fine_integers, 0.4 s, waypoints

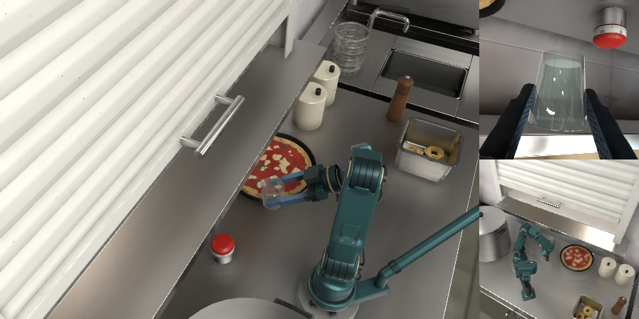R 240 60 171, 37 81 -47, -91 41 0, 53. Camera -374 345 1073, 62 -20 -76, -31 -95 0
23994,6025,17132,-11588,17895,6938,5300

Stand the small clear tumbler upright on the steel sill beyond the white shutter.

22787,6755,30990,-8980,18867,5483,4306
